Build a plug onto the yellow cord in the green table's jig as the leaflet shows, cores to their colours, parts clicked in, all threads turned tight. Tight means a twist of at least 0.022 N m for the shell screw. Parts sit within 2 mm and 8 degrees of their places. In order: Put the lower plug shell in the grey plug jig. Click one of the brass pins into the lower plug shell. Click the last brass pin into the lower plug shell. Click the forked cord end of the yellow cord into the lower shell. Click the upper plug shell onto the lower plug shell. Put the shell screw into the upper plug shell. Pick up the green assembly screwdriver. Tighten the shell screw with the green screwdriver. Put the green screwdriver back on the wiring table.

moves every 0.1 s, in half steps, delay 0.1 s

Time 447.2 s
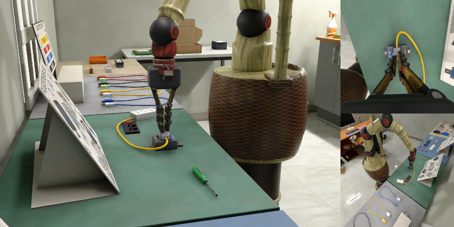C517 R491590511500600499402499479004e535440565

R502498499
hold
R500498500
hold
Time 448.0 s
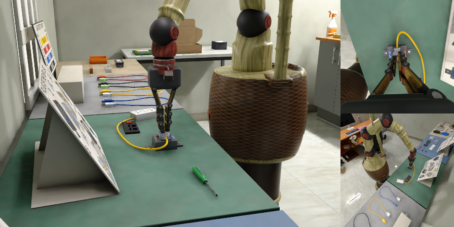C517 R492590511500600500402500479004e535440564

hold
R503500501
R502498499
hold
R500498500
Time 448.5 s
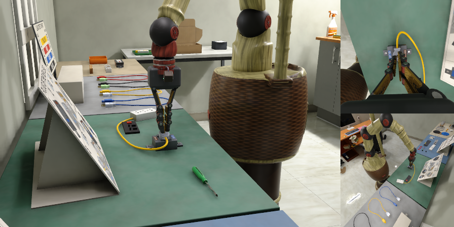C517 R491590511500600500402500479004e535440564

R499498503
hold
R499494504
R502494506
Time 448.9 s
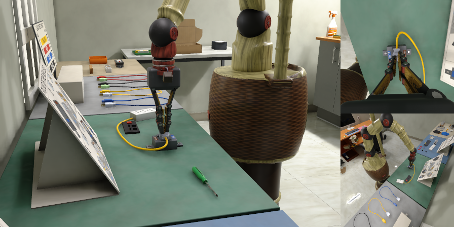C517 R491590511500600500402500479004e535441564

hold
R504496505
hold
R505498502
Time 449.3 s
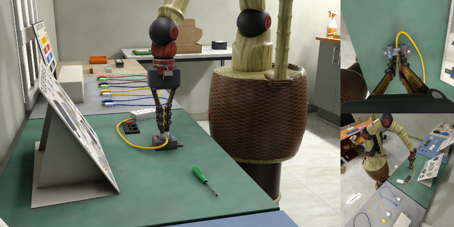C517 R491590511500600500402500479004e535440565

hold
R504496501
R504496499
hold
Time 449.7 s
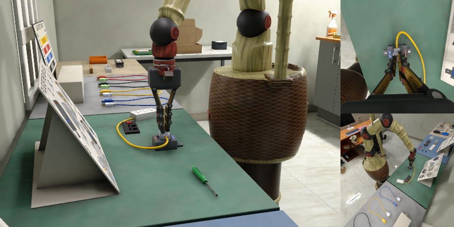C517 R492590511500600500402500479004e535440564

R502496499
R500496500
hold
R499498504
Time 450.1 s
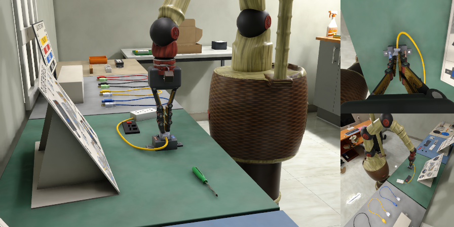C517 R492590511500600500402500479004e535440564

hold
R501500504
hold
hold
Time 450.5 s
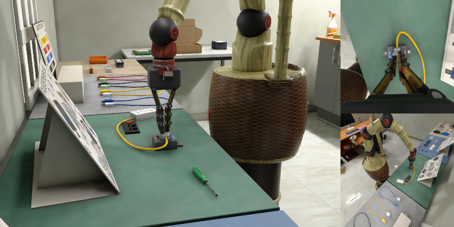C517 R491590511500600500402500479004e535440564

hold
R503496501500500500510
R503496501500500500508
hold
R501496504
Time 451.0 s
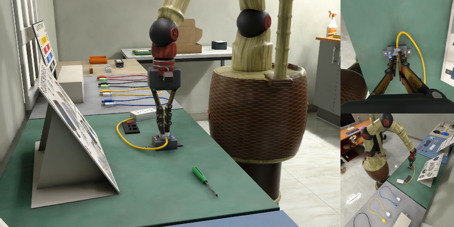C517 R491591511500600500402500479005e535441564

hold
hold
R501496502
R501490502
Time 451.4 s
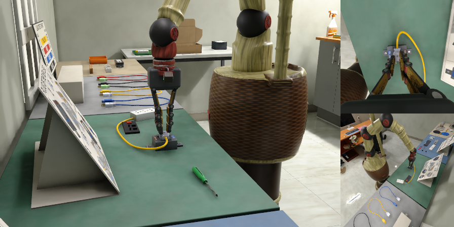C517 R491591511500600500402500479014e535441564

R501480502
R499470504
R499466509
R499468509
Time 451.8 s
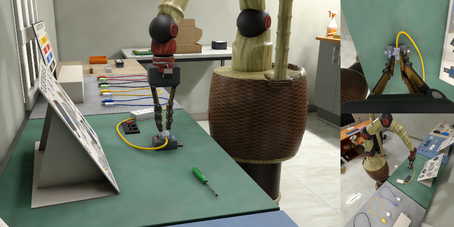C517 R491588511500600500402500479014e536439566

R498474507
hold
hold
hold
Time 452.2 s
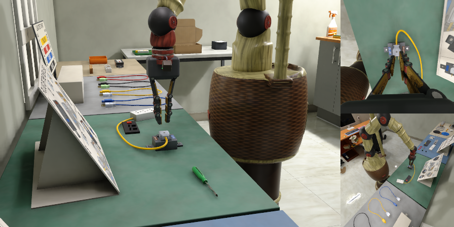C517 R490583512500600500402500479014e537436568

R503496501
R504496501500500500522
R507496491
R512498479
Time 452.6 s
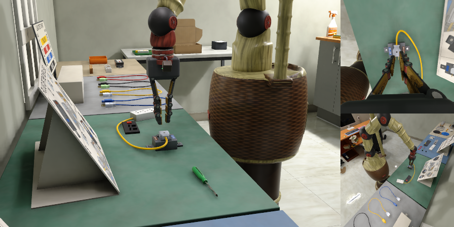C517 R491583512500600500402500479014e537436568

R519498457500498500500
R527498439500496500500
R536498421498496501500
R543502411498496501500
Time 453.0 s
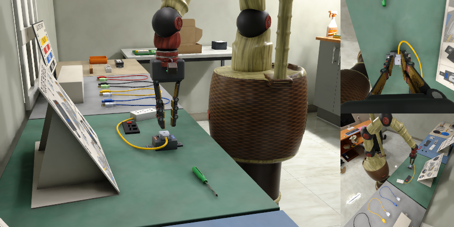C517 R495583502500600500403500477026e538438563

R543500406498494501500
R543500406
R543500406499496498500
R543500406499494498500
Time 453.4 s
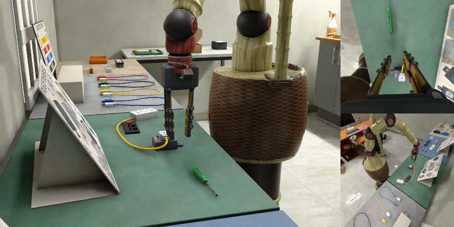C517 R504585479500600501404500474036e542445550

R541502407
R540508409498496501500
R536514421498496501500
R530516436497496499500
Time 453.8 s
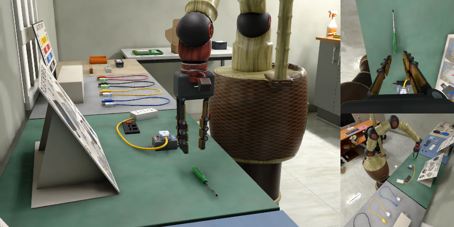C517 R512586462500600501404500470036e544451541

R521516457
R513512476498498501500
R506506492
hold
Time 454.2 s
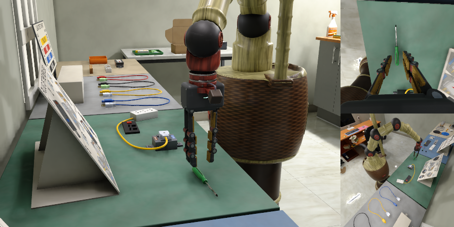C517 R515590454500600501405500469036e546458534

hold
hold
R503502501
R503510503
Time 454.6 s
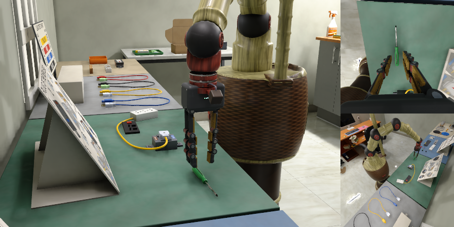C517 R515590454500600500405500469036e546458534

R506522504497502499500
R506528504497504499500
R504530505
R503526503
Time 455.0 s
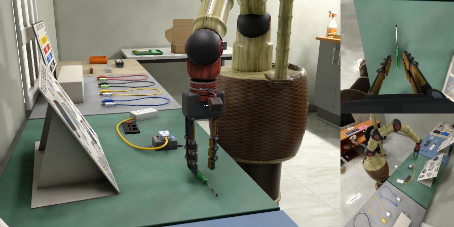C517 R516597454500600500404500470036e545461532

R503522503
R501516502
R501510504
R501506502
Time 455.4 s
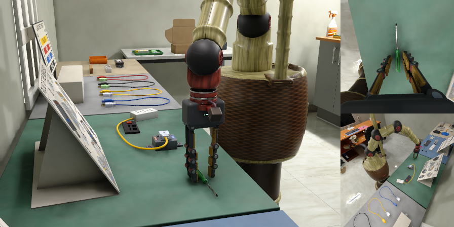C517 R516601454500600500404500470036e545463531

hold
R503498501
hold
R503496503500500500476
hold
